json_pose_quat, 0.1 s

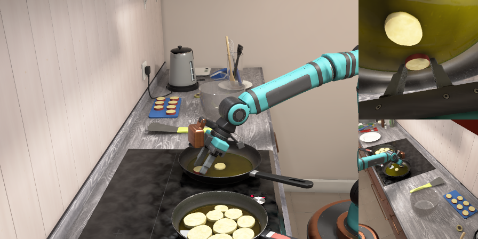R 816 -37 24, 56 -3 -83, 5 100 0, 46. Camera 1311 1169 717, -31 -88 -37, -93 35 -5
{"arm": {"position": [0.816, -0.037, 0.024], "rotation": [0.296, 0.023, 0.955, -0.007], "gripper": 0.046}}

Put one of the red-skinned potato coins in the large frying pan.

{"arm": {"position": [0.816, -0.037, 0.022], "rotation": [0.294, 0.023, 0.956, -0.007], "gripper": 0.056}}
